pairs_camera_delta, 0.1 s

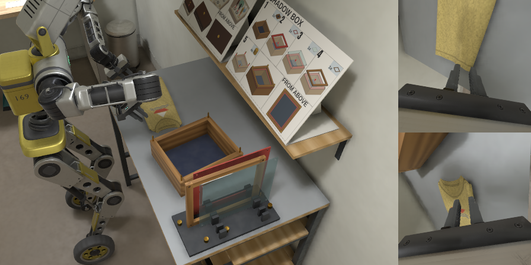R -234 -65 1556, 54 44 72, -78 59 22, 18. L -318 -253 1762, 54 44 72, -78 59 23, 21. Base. Camera 1945, 0 -70 -72

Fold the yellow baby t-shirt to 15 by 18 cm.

R: position x=+1 y=-4 z=-2 rotation rx=-1.5 ry=-1.7 rz=-1.8 grip=+5 | L: position x=+7 y=-6 z=-4 rotation rx=+0.5 ry=-0.4 rz=+3.9 grip=+6 | base forward=+0 left=+0 turn_left=+0.0
